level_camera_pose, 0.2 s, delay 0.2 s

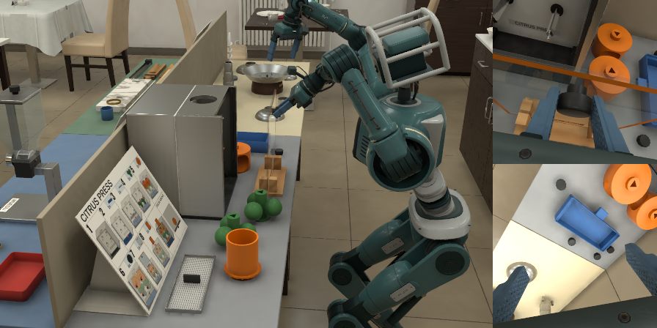R 125 540 2130, -24 96 11, -72 -10 -69, 110. L 100 663 1871, -74 67 10, 13 0 99, 35. Base. Camera 1685, 0 41 91, 100 1 0
R531635783476596511428490431110 L525666718426567510513500599035 B500500500

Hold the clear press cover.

L525662718426567510513500599000
